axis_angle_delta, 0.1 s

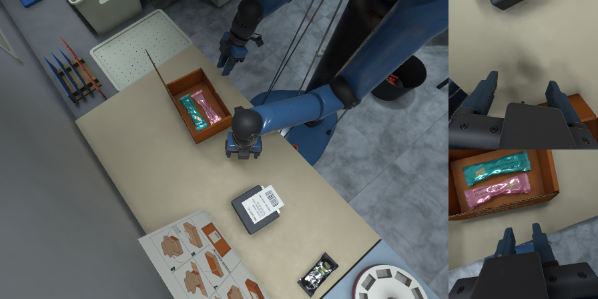R 374 -129 880, 44 -3 -90, -1 -100 3, 30. L 471 191 867, 2 -1 -100, 87 -50 2, 79. Base. Camera 605 399 1617, -11 -31 -94, -89 46 -5

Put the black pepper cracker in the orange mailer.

right position: 0.0 0.0 0.0
left position: -0.3 6.9 0.2; rotation: 0.07 0.03 -1.00 6.5; gripper: 7.9
base: 0.0 0.0 0.0
